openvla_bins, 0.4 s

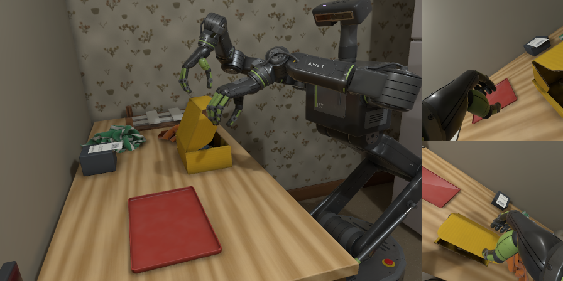R -42 -184 1135, 21 95 24, -96 25 -15, 56, tips 15 11 124, 21 82 125, 4 82 125, -13 83 121, -27 85 109. L 31 -55 917, -26 93 26, 93 17 32, 30, tips 15 -25 124, 21 -69 125, 4 -70 126, -13 -70 122, -28 -71 110. Base. Camera 456, -8 -94 -33

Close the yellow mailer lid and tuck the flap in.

133 141 113 131 123 125 149 128 128 128 128 128 128 128 128 128 128 128 128 128 128 128 128 128 128 127 129 128 79 128 128 128 128 128 128 128 128 128 128 128 128 128 128 128 128 128 128
